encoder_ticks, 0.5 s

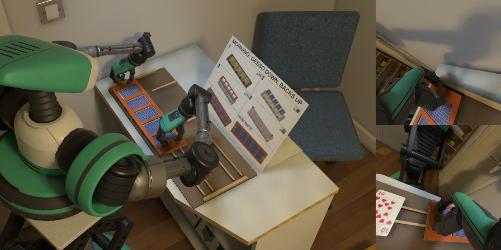R joints 62 14 -71 61 94 -92 -104, 440 -15 827, 0 -1 -100, -83 56 0, 26, tips 15 26 124, 24 67 125, 7 66 126, -10 40 66, -21 39 60. L joints 72 26 -83 44 56 -104 144, 549 343 828, 1 0 -100, 57 -82 0, 25, tips 15 -26 124, 23 -67 126, 6 -67 126, -10 -40 66, -21 -39 59. Torso joints 299. Base. Camera -325 -750 2099, 51 44 -74, 66 -75 1
2755,2206,1240,2738,3117,996,865,26,15,26,124,24,67,125,7,66,126,-10,40,66,-21,39,60,2866,2341,1106,2549,2683,868,3685,25,15,-26,124,23,-67,126,6,-67,126,-10,-40,66,-21,-39,59,299,0,0,2048

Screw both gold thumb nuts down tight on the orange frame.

2738,2234,1256,2776,3116,1032,927,8,16,33,123,24,63,125,7,61,124,-10,40,65,-21,39,59,2862,2378,1095,2627,2668,878,3662,7,15,-35,123,23,-58,124,7,-62,124,-10,-41,65,-21,-39,59,299,0,0,2048
